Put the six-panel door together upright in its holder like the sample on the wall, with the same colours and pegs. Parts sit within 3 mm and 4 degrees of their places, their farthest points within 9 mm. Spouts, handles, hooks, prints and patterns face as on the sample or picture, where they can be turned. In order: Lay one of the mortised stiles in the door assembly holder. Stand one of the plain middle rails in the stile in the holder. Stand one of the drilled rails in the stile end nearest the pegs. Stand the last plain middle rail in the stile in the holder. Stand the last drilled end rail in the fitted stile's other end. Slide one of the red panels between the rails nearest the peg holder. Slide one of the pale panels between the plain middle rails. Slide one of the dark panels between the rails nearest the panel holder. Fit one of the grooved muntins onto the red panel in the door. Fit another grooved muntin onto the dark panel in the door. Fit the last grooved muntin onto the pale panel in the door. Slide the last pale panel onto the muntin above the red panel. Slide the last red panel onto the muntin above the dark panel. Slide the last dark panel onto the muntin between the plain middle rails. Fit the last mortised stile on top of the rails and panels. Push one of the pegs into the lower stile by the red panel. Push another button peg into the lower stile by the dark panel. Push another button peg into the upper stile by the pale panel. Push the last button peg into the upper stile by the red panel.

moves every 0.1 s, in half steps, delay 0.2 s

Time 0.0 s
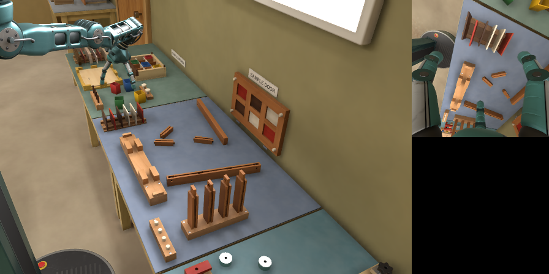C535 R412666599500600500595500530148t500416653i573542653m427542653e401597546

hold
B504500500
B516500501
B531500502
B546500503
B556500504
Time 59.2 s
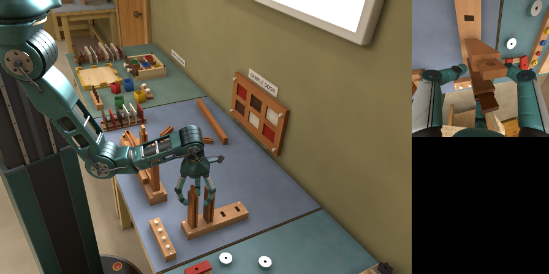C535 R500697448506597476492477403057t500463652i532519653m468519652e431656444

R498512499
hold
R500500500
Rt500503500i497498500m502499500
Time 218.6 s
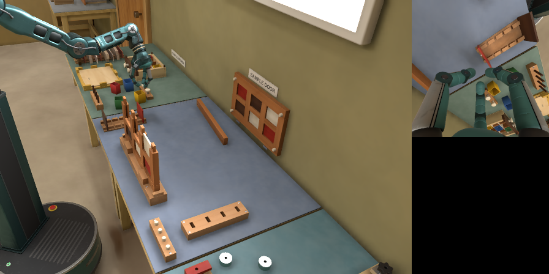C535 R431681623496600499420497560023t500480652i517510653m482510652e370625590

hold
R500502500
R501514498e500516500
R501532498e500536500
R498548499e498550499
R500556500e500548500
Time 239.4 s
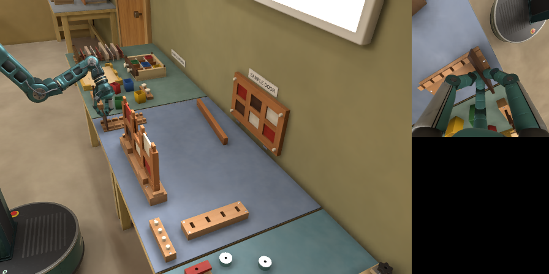C535 R386714606493600496417497556002t500493652i512507653m494503652e325671578

R500482500
R500470500
R500464500
R500474500
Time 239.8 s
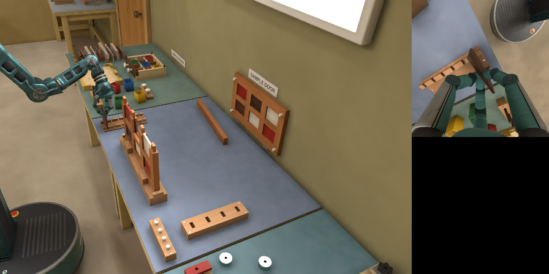C535 R386712606494600496417497556000t500494651i512507653m494503652e325671578

hold
hold
hold
R508492497
R520482492501498498500
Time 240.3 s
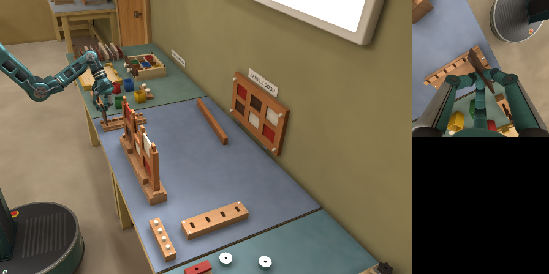C535 R386708606493600496417497556000t500494651i512507653m494503652e326670579

R537466485500496496500
R553454479498494495500
R568440471499494493500
R577432467499492493500
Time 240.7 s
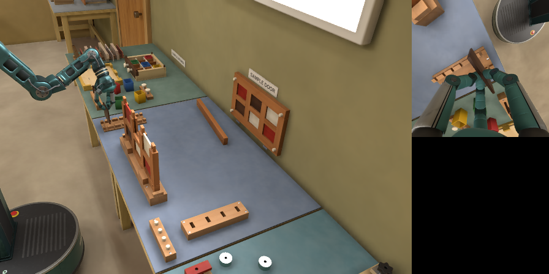C535 R391703604495600496416498554000t500494651i512507653m494503652e328669579

R581424462500492491500
R582422461498492490500
R579424454498494490500
R575424453500494491500
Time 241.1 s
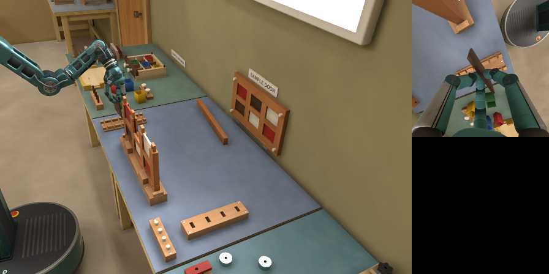C535 R407689597501600496413503550000t500494651i512507653m494503652e339663580

R570424445502496492500
R564422436502498492500
R556426425
R548430417502502496500
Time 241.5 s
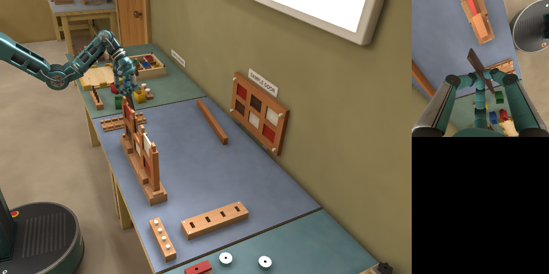C535 R422673586507600496412508547000t500494651i512507653m494503652e350655577

R541436409502506496500
R537440404503506499500
R534444401503506504500
R533448398502506505500
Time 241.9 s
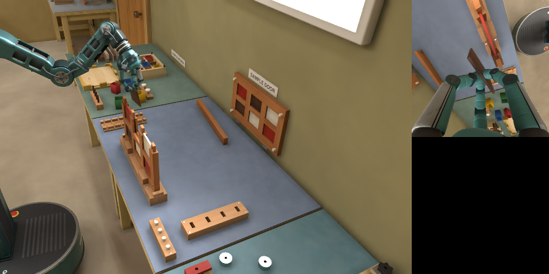C535 R432659569509600497413510549000t500494651i512507653m494503652e360646570

R531454393501506507500
R530462392502506510500
R526470394503508513500
R523482400502506514500
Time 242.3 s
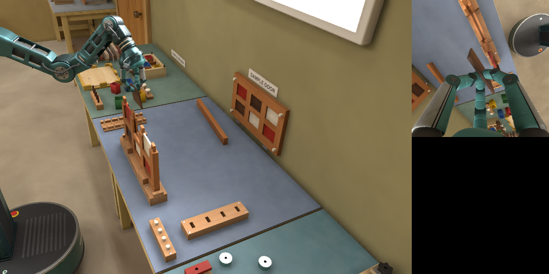C535 R438649547504600498415505552000t500494651i512507653m494503652e369636558

R518498420500504513500
R513514444499504511500
R506520474
R502516492
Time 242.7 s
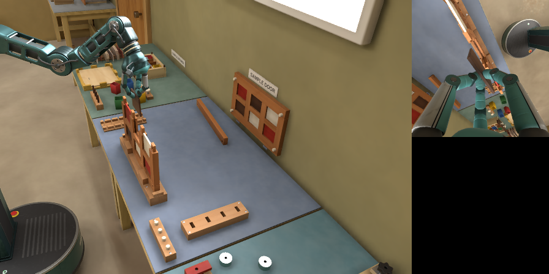C535 R442646529494600500417495556000t500494651i512507653m494503652e374623546

R499512502
R499508502
hold
hold
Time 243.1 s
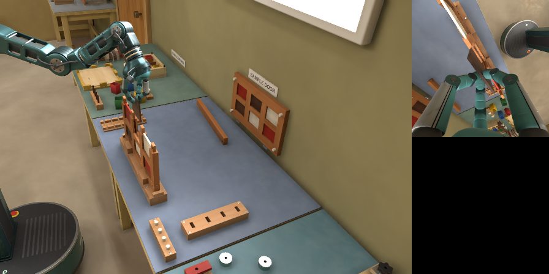C535 R442650526493600500418494556000t500494651i512507653m494503652e374622544

hold
R502504501502498501500
R502510501501498503500
R500514500
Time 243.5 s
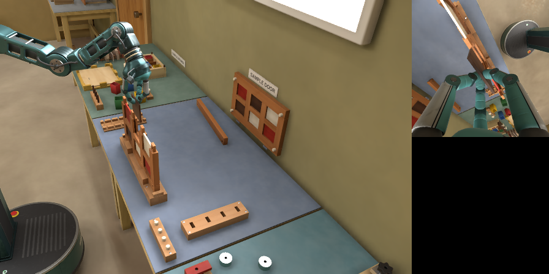C535 R442650526493600500418494556000t500494651i512507653m494503652e374623544

R500516500
R500522500
R500528500
R499532502
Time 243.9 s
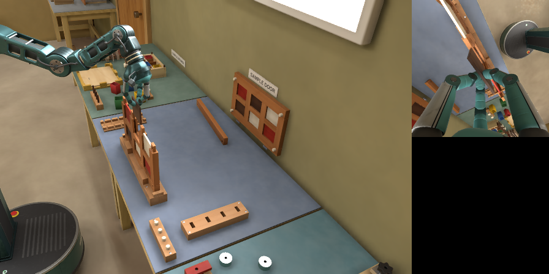C535 R443653526492600500417493556000t500494651i512507653m495503652e374623544

R499532502
R499538502
R500546500
R500552500
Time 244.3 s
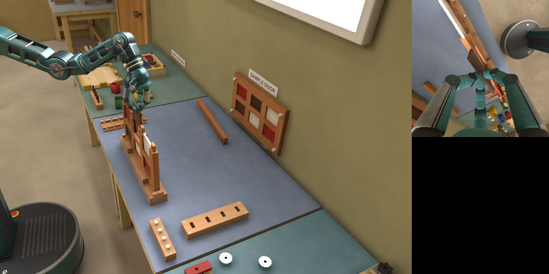C535 R443660527492600500417493556000t500494651i512507653m495503652e373627544

R500556500
R500552500
R500546500
R500534500
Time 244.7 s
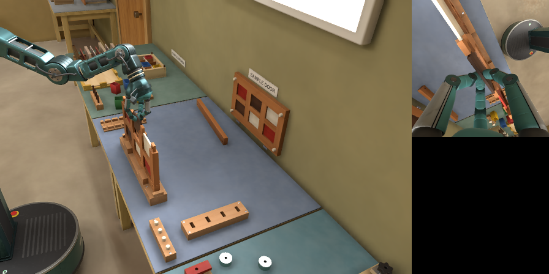C535 R443670527492600500417493556000t500494651i512507653m495503652e371631544

R500526500
R500514500
hold
hold
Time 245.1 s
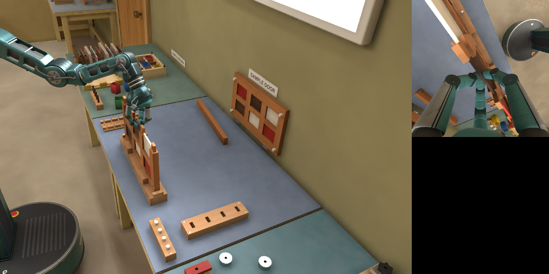C535 R443676526492600500417494556000t500494651i512507653m495503652e369634544

hold
R499506502t500518486i470483476m526485477
R499502502t500498496i490494491m506497492
R500500500t500479501i514508499m480511500
R500494500t500467502i523513500m475514501
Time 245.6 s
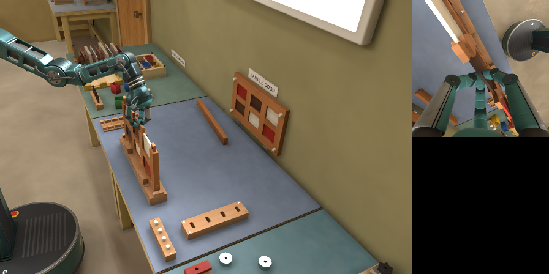C535 R443676526492600500417494556000t500494651i512507653m495503651e369634544

R500482500t500467503i526515501m467519502
R499474502t500482501i517510501m480512502
R499460502i506504500m491505501
R499448502500498500500
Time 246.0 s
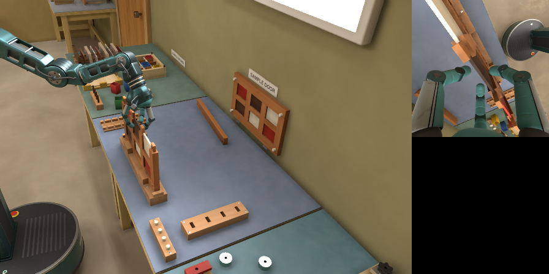C535 R443675526492600500417493556050t500465652i529517652m474515652e369634544

R498438508501494498500t500501500i499499500
R494436517501492498500
R492452521499490497500
R495470520498490499500
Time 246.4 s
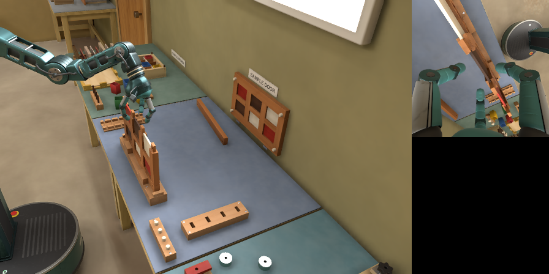C535 R442665527493600500416494554066t500459652i536521652m464521653e371631544

R496488512
hold
hold
hold
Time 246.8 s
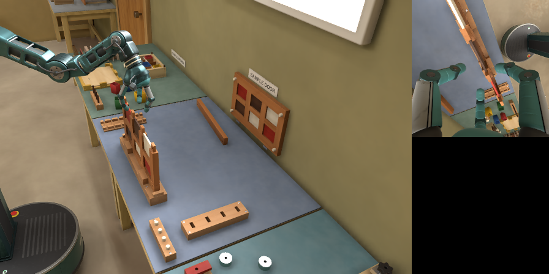C535 R441658531494600499413495549065t500460652i535520652m465520653e371630546

hold
B500500499
R499500502 B500500493
B500500480
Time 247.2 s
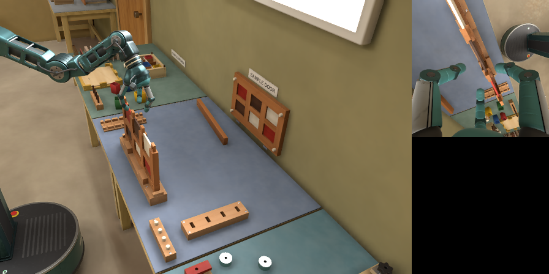C535 R441658531493600499413495549065t500460652i535520652m465520653e372630546

R499500497 B500500463
B500500449
R499500493 B500500438
B500500430
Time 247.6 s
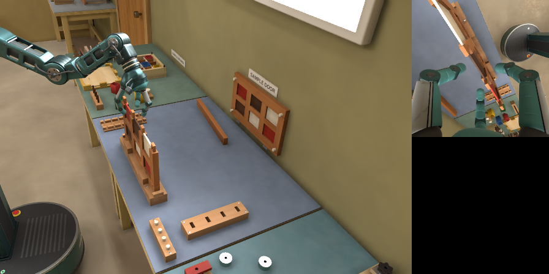C535 R440658520493600499417495555065t500460652i535520652m465520653e371630541

R499500497 B500500424
B500500422
B500500424
B500500428
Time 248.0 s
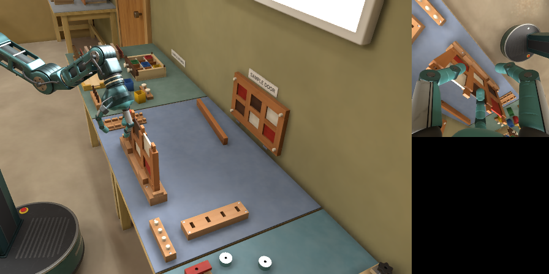C535 R431658486493600501430495571065t500460652i535520652m465520653e368630522

B500500436
B500500446
R501500503 B500500459
B500500474
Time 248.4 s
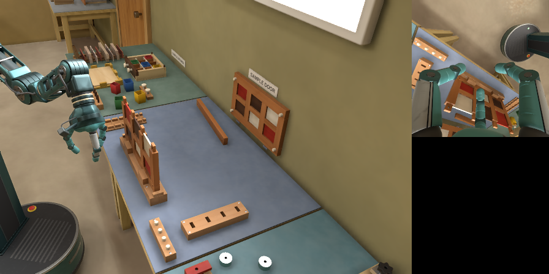C535 R415658456494600502445495583065t500460652i535520652m465520653e361630504

R503500504 B500500489
R504500506 B505500498
B513500501
R504500502500500500500 B523500501
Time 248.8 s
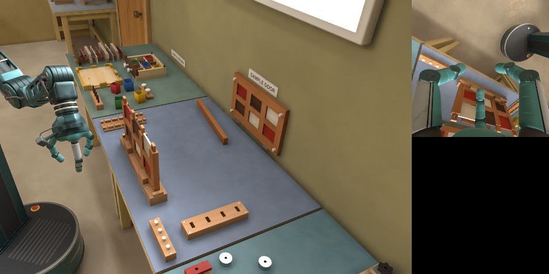C535 R409658448494600503451495587065t500460652i535520652m465520653e357630496

B532500500
B541500499
B550500499
B556500499
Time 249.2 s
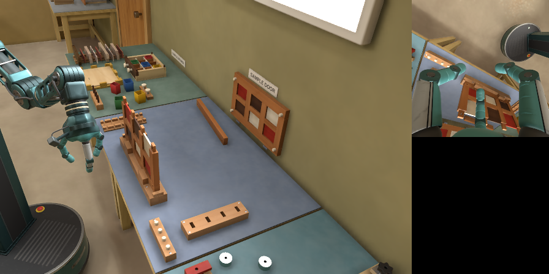C535 R419658446494600502450495587065t500460652i535520652m465520653e365630495

B562500499
B567500498
B571500498
B573500498
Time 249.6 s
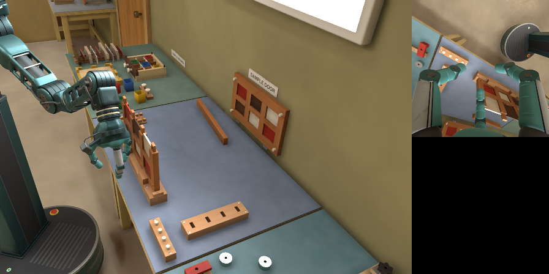C535 R442658441494600503451495587065t500460652i535520652m465520653e387630490

B574500499
B574500499
B571500498
B568500498
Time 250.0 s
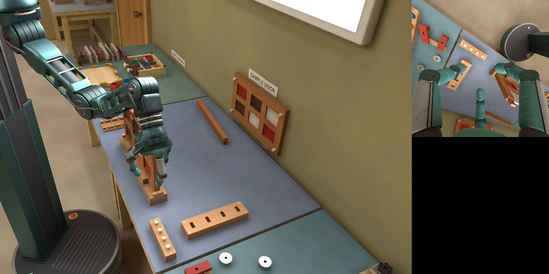C535 R472658434494600503451495587065t500460652i535520652m465520653e416630483

B564500498
B559500499
B553500499
B545500499
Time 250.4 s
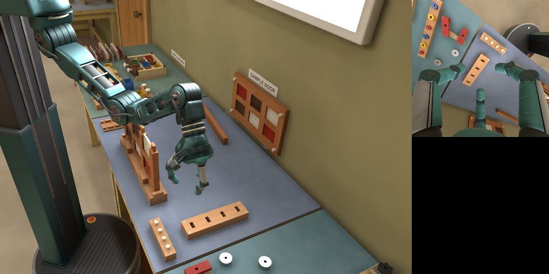C535 R498658427494600503451495587065t500460652i535520652m465520653e443630477

B536500499
B527500500
B517500500
B508500500
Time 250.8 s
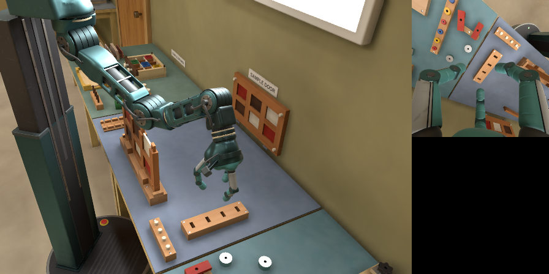C535 R516659423494600503452494587065t500460652i535520652m465520653e462630472

B502500504
B499500511
B499500521
B500500530
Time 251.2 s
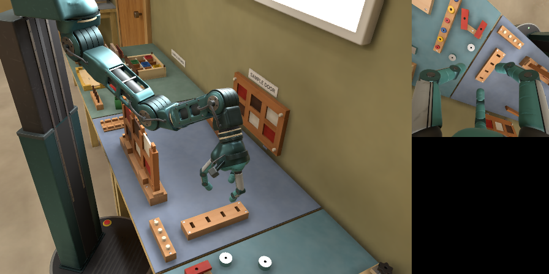C535 R518658423494600503451495587065t500460652i535520652m465520653e466630471

R504502502 B501500539
R505502503 B500500547
B500500555
R498498504 B500500562
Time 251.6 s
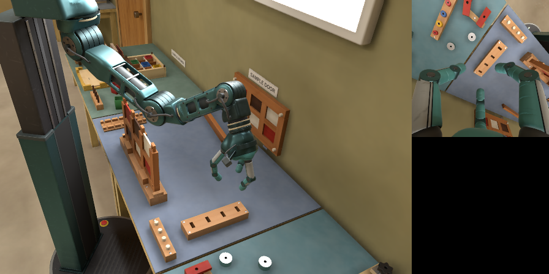C535 R527658435494600502444495582065t500460652i535520652m465520653e470630478

B500500567
B500500572
R502500501 B500500578
B500500582
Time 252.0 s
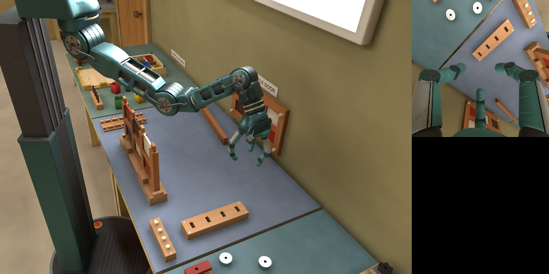C535 R540658462494600501430495571065t500460652i535520652m465520653e476630493

R501500503 B500500584
B500500586
B500500588
B500500588
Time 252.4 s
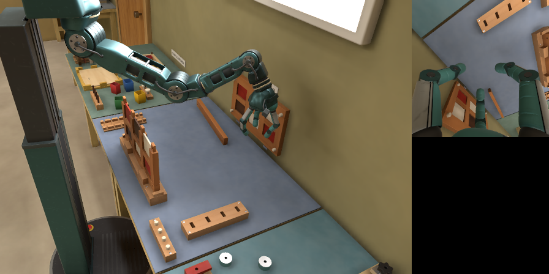C535 R550658500493600499415495553065t500460652i535520652m465520653e481630515

B500500587
B500500585
B500500583
B500500579
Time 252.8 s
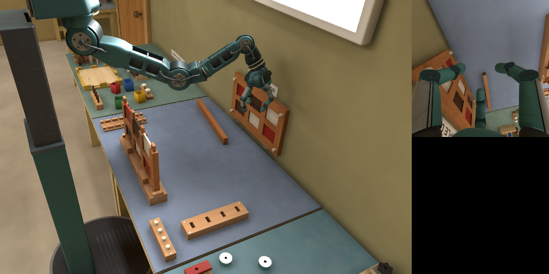C535 R551658542494600498405495530065t500460652i535520652m465520653e480630539

B500500574
B500500569
B500500562
R501500498 B500500555
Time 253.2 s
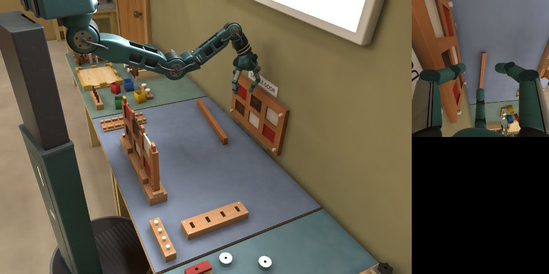C535 R542658579494600496400495508065t500460652i535520652m465520653e474630560

B500500547
B500500540
R501498498 B500500532
R502498496 B500500523
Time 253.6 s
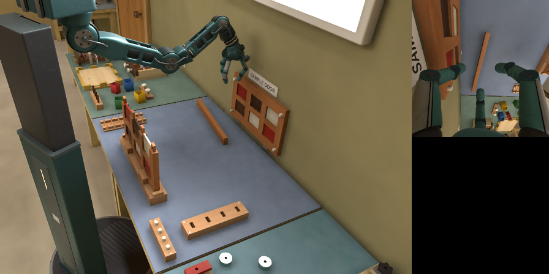C535 R532658602495600495400495493065t500460652i535520652m465520653e466630574

B500500513
R502500496
hold
hold
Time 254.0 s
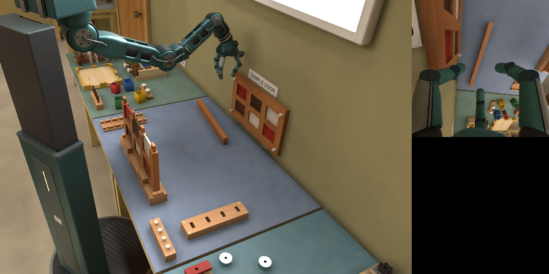C535 R527658610495600495401495487065t500460652i535520652m465520653e463630580

hold
hold
R496510503
R493522505500498500500
R488544510500494500500
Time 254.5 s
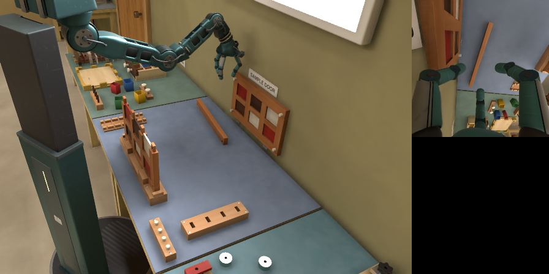C535 R528658610495600495401495487065t500460652i535520652m465520653e463630580

R483562516501492498500
R479582521503490499500
R474594525504490497500
R472604524504488497500
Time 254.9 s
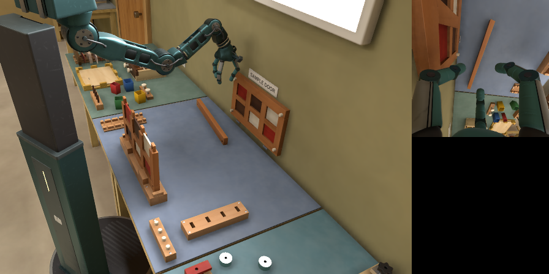C535 R525666611496600495401495484065t500460652i535520652m465520653e460635580

R471606526504488497500
R472606524504488497500
R474604525504488497500
R475602523504488497500
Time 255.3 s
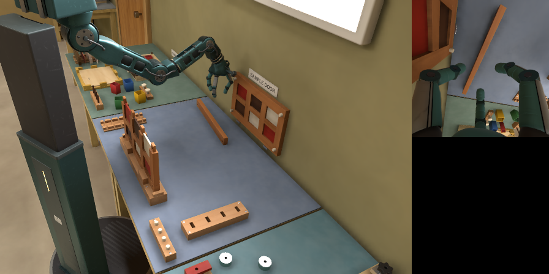C535 R520687617497600497403497476065t500460652i535520652m465520653e452647578

R479594521504490497500
R485578513502492496500
R492558507
R496536503
